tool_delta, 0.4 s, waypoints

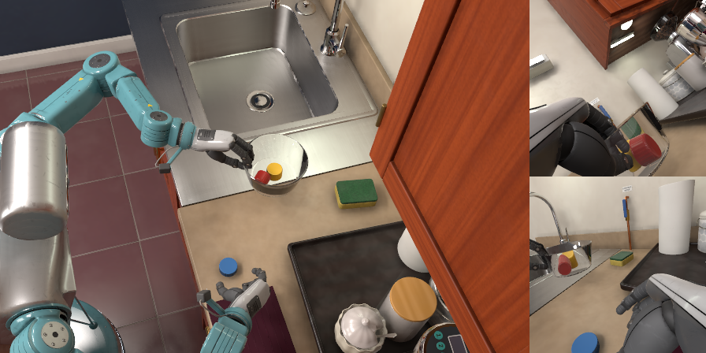R 27 1203 542, -32 66 68, 90 0 43, 46, tips 15 5 124, 15 88 126, 7 44 74. L 33 1165 820, 69 71 -13, -71 70 5, 0, tips 15 -39 124, 21 -57 125, 5 -53 125. Camera 1266, 6 83 56, 100 -7 0

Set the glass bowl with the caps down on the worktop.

R500500564500499500492t500507500i500497500m500500500 L500499499501500500499t501484494i500507497m500508495
